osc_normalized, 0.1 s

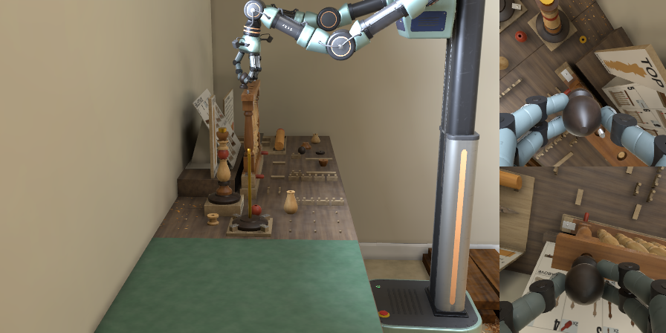R 695 -269 437, 0 0 -100, -33 94 0, 26, tips 0 -22 145, 12 20 146, -12 22 146. L 675 178 446, 18 -4 -98, 77 -61 16, 26, tips 0 23 144, 12 -21 146, -12 -20 146. Base. Camera 402 2225 681, 12 -96 -26, -99 -12 -1

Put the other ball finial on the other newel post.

[0.000, 0.000, 0.000, 0.000, 0.000, 0.000, 0.82, 0.000, 0.000, 0.000, 0.000, 0.000, 0.000, 0.000, 0.000, 0.000, -0.004, -0.118, -0.007, 0.004, 0.043, 0.046, 0.83, 0.000, 0.000, 0.000, 0.000, 0.000, 0.000, 0.000, 0.000, 0.000, 0.000, 0.000, 0.000]
